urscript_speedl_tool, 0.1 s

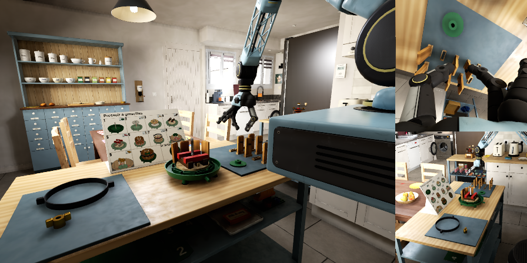R 226 179 1011, -4 100 3, -79 -5 61, 31, tips 0 -28 176, 30 125 157, 0 26 178, -30 125 157. Camera 360, 0 19 98, 100 2 0

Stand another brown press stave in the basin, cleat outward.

speedl(in_tool([-0.117, -0.028, 0.055, 0.01, -0.04, 0.87]), a=5)
rq_move(203)
set_thumb([0.000, 0.000, 0.000])
set_index([0.000, 0.000, 0.000])
set_middle([0.000, 0.000, 0.000])
set_ring([0.000, 0.000, 0.000])
